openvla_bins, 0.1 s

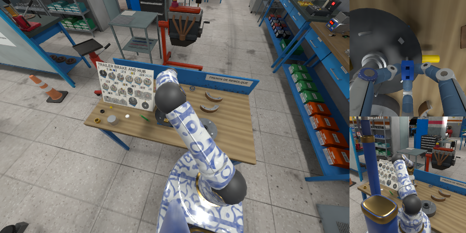R -23 -99 848, 0 51 86, 69 -62 37, 20, tips 0 -19 146, 16 9 146, -14 8 146. Base. Head 14 59. Camera 1598, 0 -52 -85

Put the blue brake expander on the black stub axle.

128 129 128 127 127 129 8 128 129 128 129 127 128 127 128 129 128 128 128 128 128
